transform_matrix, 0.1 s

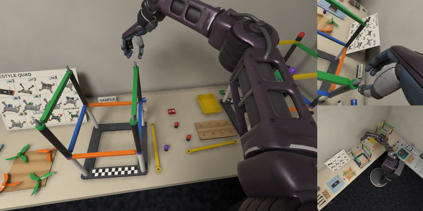R 632 -151 1192, -1 0 -100, 62 78 0, 27, tips 12 20 105, 18 59 105, 4 59 106, -11 60 102, -24 61 91. Base. Head -23 47. Camera 125 -34 1480, 63 -26 -73, -39 -92 0
matrix: -0.781 0.625 -0.006 0.632 0.625 0.781 0.000 -0.151 0.005 -0.003 -1.000 1.192; gripper: 0.027; thumb: 0.012 0.020 0.105; index: 0.018 0.059 0.105; middle: 0.004 0.059 0.106; ring: -0.011 0.060 0.102; little: -0.024 0.061 0.091
base: 0.000 0.000 0.000
head: -0.399 0.821

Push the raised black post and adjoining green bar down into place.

matrix: -0.781 0.624 -0.005 0.632 0.625 0.781 -0.001 -0.151 0.003 -0.004 -1.000 1.187; thumb: 0.012 0.019 0.105
head: -0.399 0.823
